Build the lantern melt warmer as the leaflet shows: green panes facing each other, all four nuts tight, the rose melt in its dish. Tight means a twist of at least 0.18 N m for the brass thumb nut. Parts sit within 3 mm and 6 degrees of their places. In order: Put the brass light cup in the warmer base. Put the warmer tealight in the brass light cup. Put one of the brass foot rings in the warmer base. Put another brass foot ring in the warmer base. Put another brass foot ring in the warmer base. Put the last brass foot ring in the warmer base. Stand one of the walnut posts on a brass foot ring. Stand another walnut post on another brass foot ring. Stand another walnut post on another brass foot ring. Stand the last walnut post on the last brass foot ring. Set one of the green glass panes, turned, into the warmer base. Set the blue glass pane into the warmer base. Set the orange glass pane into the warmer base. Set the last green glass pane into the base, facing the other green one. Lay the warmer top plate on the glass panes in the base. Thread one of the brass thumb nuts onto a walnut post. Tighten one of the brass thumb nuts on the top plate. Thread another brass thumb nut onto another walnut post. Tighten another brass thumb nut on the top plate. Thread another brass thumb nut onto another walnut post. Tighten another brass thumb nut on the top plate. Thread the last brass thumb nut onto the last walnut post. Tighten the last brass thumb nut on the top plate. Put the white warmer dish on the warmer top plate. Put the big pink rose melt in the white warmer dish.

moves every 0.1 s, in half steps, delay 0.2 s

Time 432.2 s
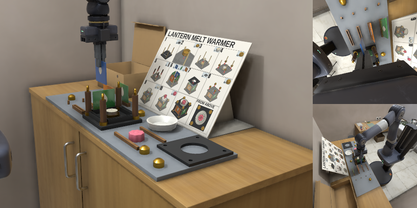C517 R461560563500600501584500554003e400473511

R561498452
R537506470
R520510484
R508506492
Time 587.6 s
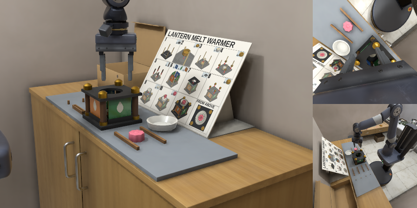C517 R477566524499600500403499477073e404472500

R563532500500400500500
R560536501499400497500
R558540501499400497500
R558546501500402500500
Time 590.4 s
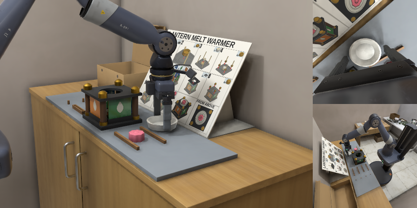C517 R506598525500600500522500402110e436493507

hold
R499498497500498500476
hold
R498498499500500500500
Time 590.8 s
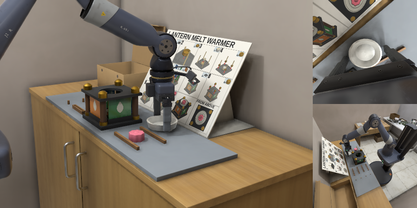C517 R506599525500600500522500402110e436493507

R498498499
hold
hold
R498498499500500500495
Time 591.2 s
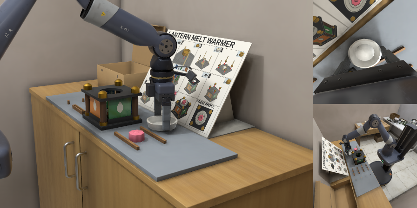C517 R506598525500600500523500403091e436493507

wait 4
R498478499
R498452499
R496416498
R491390501
R472380510
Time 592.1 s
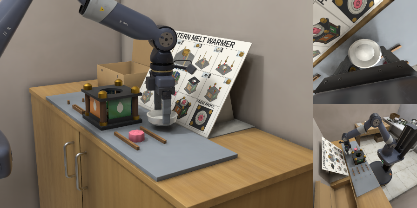C517 R506589525500600500523500403091e433490506

R448388521
R418416535
R396446545
R384476549501500503500
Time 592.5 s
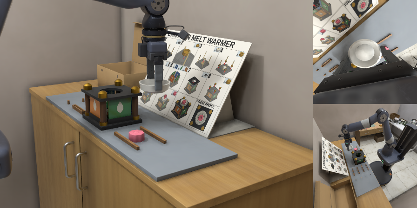C517 R495566530500600500523500403091e418479505

R387496548
R409510540
R434516528
R461518516
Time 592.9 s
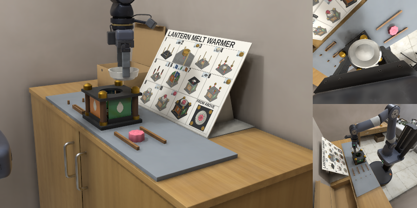C517 R473564540500600500523500403091e402472505

R480514507
R492508503
hold
hold
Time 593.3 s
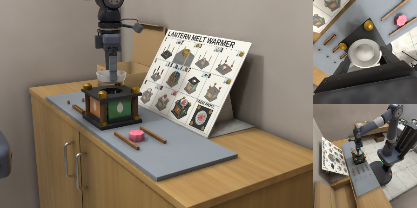C517 R467567543499600500523500403091e400471505

R499498497
hold
hold
hold
R501500498
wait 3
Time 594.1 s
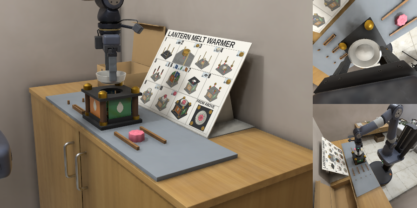C517 R467567542499600500523500403091e400471505

R499518497
R497538497
R498538499
R498524499
R499516497
